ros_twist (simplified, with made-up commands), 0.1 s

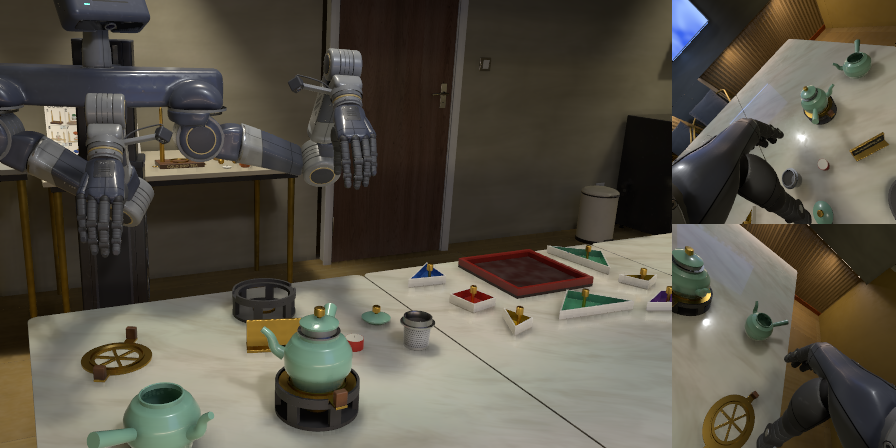R 424 59 246, 0 0 -100, 100 0 0, 96, tips 15 -12 123, 21 106 124, 4 106 125, -13 107 122, -28 104 102. L 334 490 334, 0 0 -100, -100 0 0, 96, tips 15 12 123, 21 -106 124, 4 -106 125, -13 -107 122, -28 -104 102. Base. Camera 1609 180 606, -94 22 -27, 22 98 3

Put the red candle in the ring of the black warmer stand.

right_twist: {linear: {x: 0.002, y: 0.005, z: 0.004}, angular: {x: 0.00, y: 0.00, z: 0.00}}
right_gripper: {position: 0.096}
right_thumb: {thumb_x: 0.000, thumb_y: 0.000, thumb_z: 0.000}
right_index: {index_x: 0.000, index_y: 0.000, index_z: 0.000}
right_middle: {middle_x: 0.000, middle_y: 0.000, middle_z: 0.000}
right_ring: {ring_x: 0.000, ring_y: 0.000, ring_z: 0.000}
right_little: {little_x: 0.000, little_y: 0.000, little_z: 0.000}
left_twist: {linear: {x: -0.006, y: 0.001, z: 0.001}, angular: {x: 0.00, y: 0.00, z: 0.00}}
left_gripper: {position: 0.096}
left_thumb: {thumb_x: 0.000, thumb_y: 0.000, thumb_z: 0.000}
left_index: {index_x: 0.000, index_y: 0.000, index_z: 0.000}
left_middle: {middle_x: 0.000, middle_y: 0.000, middle_z: 0.000}
left_ring: {ring_x: 0.000, ring_y: 0.000, ring_z: 0.000}
left_little: {little_x: 0.000, little_y: 0.000, little_z: 0.000}
cmd_vel: {linear: {x: 0.000, y: 0.000}, angular: {z: 0.00}}
